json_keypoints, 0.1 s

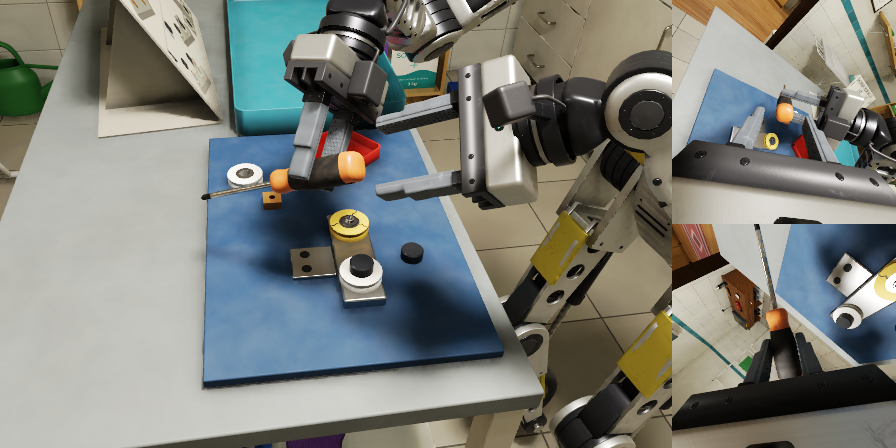R 549 12 169, 47 58 -67, -67 -27 -69, 33. L 495 72 216, 67 -57 -47, -29 -79 55, 54. Camera 703 488 530, -27 -71 -65, -94 33 2
{"right": {"points": [493.2, -57.1, 249.7, 566.7, 19.0, 187.2, 531.6, 4.9, 150.8]}, "left": {"points": [414.3, 141.0, 272.3, 484.1, 43.0, 236.3, 505.6, 101.1, 195.9]}}

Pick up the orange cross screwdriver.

{"right": {"points": [494.4, -62.4, 249.8, 559.1, 10.0, 178.6, 545.5, 5.6, 164.5]}, "left": {"points": [414.9, 129.0, 267.9, 484.4, 30.9, 231.7, 506.6, 89.2, 192.0]}}
